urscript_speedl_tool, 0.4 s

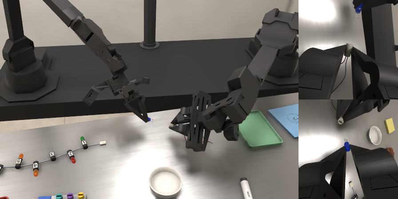R -9 493 554, 48 76 -43, 15 -55 -82, 9. L 75 519 552, -56 68 47, 18 -45 87, 12. Camera 559, 1 61 79, 100 -1 0

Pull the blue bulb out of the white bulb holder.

speedl(in_tool([-0.077, 0.139, 0.040, 0.04, 0.04, -0.04]), a=5) # right
rq_move(255) # right
speedl(in_tool([0.025, -0.026, 0.042, 0.35, -0.42, 0.37]), a=5) # left
rq_move(248) # left
